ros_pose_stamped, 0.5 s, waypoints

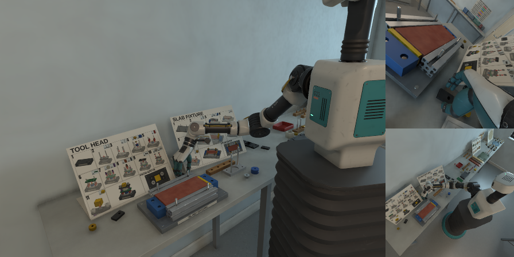R 457 -435 27, 1 2 -100, 77 63 2, 38, tips 15 20 124, 24 73 125, 6 73 125, -10 40 66, -21 39 60. Base. Camera 527 652 664, -11 -93 -35, -99 13 -4
pose: {position: {x: 0.4573, y: -0.4353, z: 0.0266}, orientation: {x: 0.428, y: 0.904, z: 0.009, w: 0.001}}
gripper: {position: 0.0381}
thumb: {thumb_x: 0.0148, thumb_y: 0.0202, thumb_z: 0.1243}
index: {index_x: 0.0236, index_y: 0.0735, index_z: 0.1253}
middle: {middle_x: 0.0060, middle_y: 0.0732, middle_z: 0.1255}
ring: {ring_x: -0.0097, ring_y: 0.0403, ring_z: 0.0660}
little: {little_x: -0.0215, little_y: 0.0391, little_z: 0.0596}
base: {forward: 0.0000, left: 0.0000, turn_left: 0.000}

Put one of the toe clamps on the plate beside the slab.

pose: {position: {x: 0.4570, y: -0.4355, z: 0.0165}, orientation: {x: 0.425, y: 0.905, z: 0.010, w: 0.006}}
thumb: {thumb_x: 0.0150, thumb_y: 0.0204, thumb_z: 0.1241}
index: {index_x: 0.0236, index_y: 0.0736, index_z: 0.1253}
middle: {middle_x: 0.0068, middle_y: 0.0730, middle_z: 0.1251}
ring: {ring_x: -0.0098, ring_y: 0.0395, ring_z: 0.0657}
little: {little_x: -0.0208, little_y: 0.0390, little_z: 0.0591}
base: {forward: 0.0007, left: 0.0001, turn_left: 0.001}
